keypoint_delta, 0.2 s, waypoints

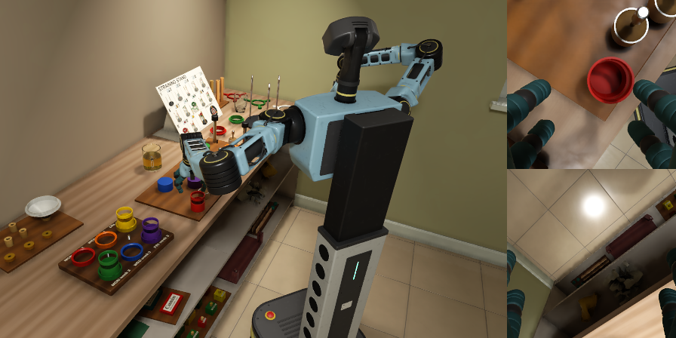R 401 643 1583, 0 100 0, -90 0 -43, 112, tips 19 -66 131, 19 66 131, -19 66 131, -19 -66 131. L -176 794 1185, -6 95 31, 98 0 19, 62, tips 19 39 131, 19 -39 131, -19 -39 131, -19 39 131. Base. Camera 927, 3 51 86, 100 -6 0

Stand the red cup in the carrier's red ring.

R500500500 L516519521505499501495499500i500500500m500499500r500501500 B500500500
